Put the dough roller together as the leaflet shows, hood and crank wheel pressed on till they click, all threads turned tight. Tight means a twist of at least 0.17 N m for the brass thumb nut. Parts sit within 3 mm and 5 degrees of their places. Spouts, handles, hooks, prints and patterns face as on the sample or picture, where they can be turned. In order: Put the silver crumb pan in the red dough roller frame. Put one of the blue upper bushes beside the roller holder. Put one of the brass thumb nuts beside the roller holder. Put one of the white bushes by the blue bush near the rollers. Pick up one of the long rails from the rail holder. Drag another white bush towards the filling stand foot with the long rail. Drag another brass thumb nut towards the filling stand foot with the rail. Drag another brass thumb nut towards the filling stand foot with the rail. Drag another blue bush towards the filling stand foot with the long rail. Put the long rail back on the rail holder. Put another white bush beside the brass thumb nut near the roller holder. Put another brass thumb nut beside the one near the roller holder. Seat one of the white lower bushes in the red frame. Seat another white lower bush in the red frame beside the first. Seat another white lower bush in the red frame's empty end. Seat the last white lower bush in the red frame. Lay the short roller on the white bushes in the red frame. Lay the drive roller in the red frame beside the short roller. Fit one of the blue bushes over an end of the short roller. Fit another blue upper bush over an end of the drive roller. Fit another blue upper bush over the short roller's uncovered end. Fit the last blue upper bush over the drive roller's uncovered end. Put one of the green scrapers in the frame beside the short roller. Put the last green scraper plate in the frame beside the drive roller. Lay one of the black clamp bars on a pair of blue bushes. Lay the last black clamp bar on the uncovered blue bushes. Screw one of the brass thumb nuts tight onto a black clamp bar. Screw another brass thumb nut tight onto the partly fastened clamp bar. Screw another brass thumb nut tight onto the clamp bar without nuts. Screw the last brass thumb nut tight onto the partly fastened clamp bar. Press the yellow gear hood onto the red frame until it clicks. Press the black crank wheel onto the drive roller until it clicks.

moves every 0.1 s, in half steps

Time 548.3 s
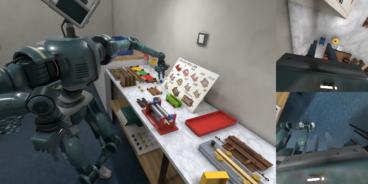C528 R439609332500600500484500401025e366555313 L560639578513599506410514459033e487556554

hold
hold
hold
hold
L496506501
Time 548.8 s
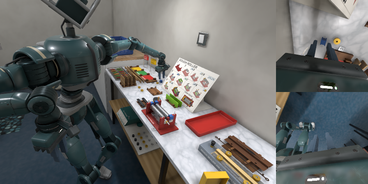C528 R439609332500600500484500401025e366555313 L561639579513599506410515459033e488556554

L491512501500502500500
L493520502
L497526501
L501524503
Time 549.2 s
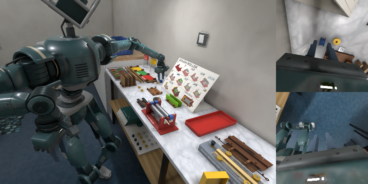C528 R439609332500600500484500401025e366555313 L560643579513599506410515460033e488557554

L502520501
L500510500
hold
L500500500
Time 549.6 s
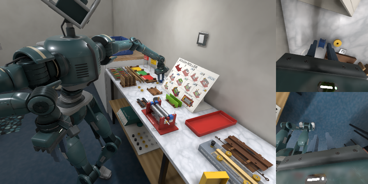C528 R439609332500600500484500401025e367555313 L560646579513599506410515460033e490557552

hold
L500500500500502500467
hold
hold
hold
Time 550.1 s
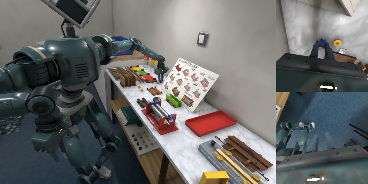C528 R439609332500600500484500401025e366555313 L560646579513599506409515460019e490557552

hold
hold
hold
hold
L500490500
